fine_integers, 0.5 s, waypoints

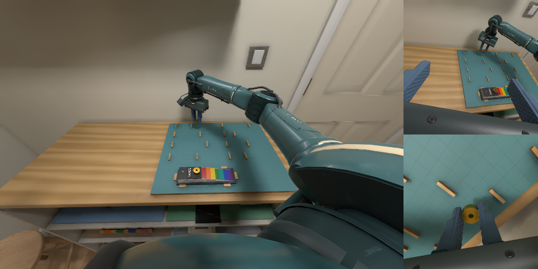R 612 -318 77, 1 -2 -100, 91 42 0, 22. L 344 134 422, 63 -66 -41, -72 -70 3, 110. Base. Head -31 40. Camera 102 -43 467, 66 -39 -64, -51 -86 0
61159,-31814,7717,16852,26328,-163,2220,34441,13373,42190,21418,-8813,13673,11000,0,0,0,-5373,6978

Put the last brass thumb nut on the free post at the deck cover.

51688,-23951,9322,4504,31050,-141,920,34422,13369,42191,21424,-8815,13679,11000,25,39,3,-5344,6986
